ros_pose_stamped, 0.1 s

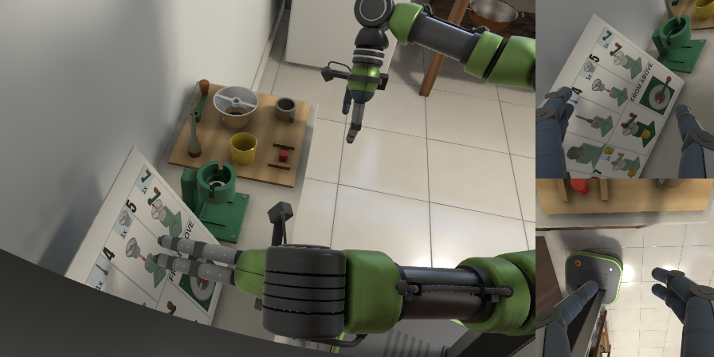R 395 -202 94, 0 0 -100, 29 -96 0, 69, tips 0 -44 146, 12 42 147, -12 42 147. L 463 297 229, 79 -19 -58, -58 -52 -62, 126, tips 0 75 145, 12 -74 147, -12 -74 147. Base. Camera 304 575 782, 21 -61 -77, -91 -40 7
right_pose: {position: {x: 0.3947, y: -0.2017, z: 0.0936}, orientation: {x: 0.989, y: 0.147, z: -0.001, w: 0.000}}
right_gripper: {position: 0.0692}
right_thumb: {thumb_x: 0.0000, thumb_y: -0.0439, thumb_z: 0.1455}
right_index: {index_x: 0.0115, index_y: 0.0424, index_z: 0.1467}
right_middle: {middle_x: -0.0115, middle_y: 0.0424, middle_z: 0.1467}
left_pose: {position: {x: 0.4628, y: 0.2970, z: 0.2285}, orientation: {x: -0.757, y: 0.466, z: -0.434, w: 0.144}}
left_gripper: {position: 0.1261}
left_thumb: {thumb_x: 0.0000, thumb_y: 0.0752, thumb_z: 0.1454}
left_index: {index_x: 0.0115, index_y: -0.0741, index_z: 0.1465}
left_middle: {middle_x: -0.0115, middle_y: -0.0741, middle_z: 0.1465}
base: {forward: 0.0000, left: 0.0000, turn_left: 0.000}

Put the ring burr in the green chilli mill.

right_pose: {position: {x: 0.3941, y: -0.1996, z: 0.0943}, orientation: {x: 0.989, y: 0.147, z: -0.001, w: 0.002}}
right_gripper: {position: 0.0696}
right_thumb: {thumb_x: 0.0000, thumb_y: -0.0442, thumb_z: 0.1455}
right_index: {index_x: 0.0115, index_y: 0.0427, index_z: 0.1467}
right_middle: {middle_x: -0.0115, middle_y: 0.0427, middle_z: 0.1467}
left_pose: {position: {x: 0.4621, y: 0.2995, z: 0.2281}, orientation: {x: -0.758, y: 0.466, z: -0.434, w: 0.144}}
base: {forward: 0.0042, left: -0.0094, turn_left: 0.017}
